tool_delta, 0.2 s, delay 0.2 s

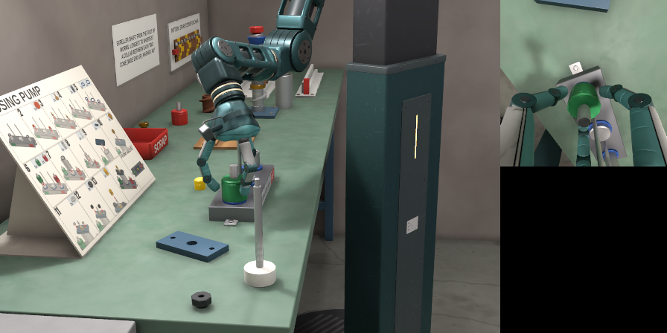R -42 410 1236, -1 100 0, -50 0 87, 57, tips 0 -37 152, 32 18 153, -32 18 153. Base. Camera 477, -1 29 96, 100 3 0

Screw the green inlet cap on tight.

R500500500500500500474t500508500i492495500m507495500 B500500500
